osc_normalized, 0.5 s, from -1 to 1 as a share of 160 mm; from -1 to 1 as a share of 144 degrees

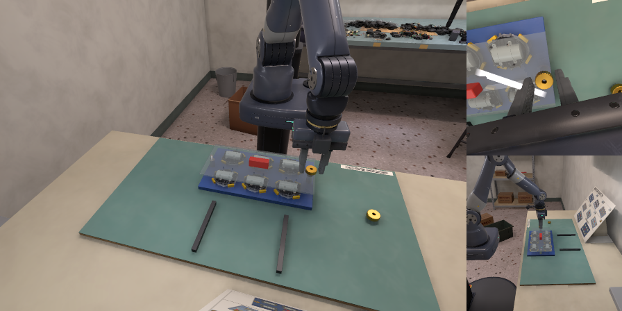R 463 158 70, 0 1 -100, -14 99 1, 34. Base. Camera 938 105 476, -74 -22 -63, -27 96 -3

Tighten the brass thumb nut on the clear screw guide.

[-0.002, -0.004, -0.001, -0.001, -0.005, 0.418, 0.38, 0.000, 0.000, 0.000]
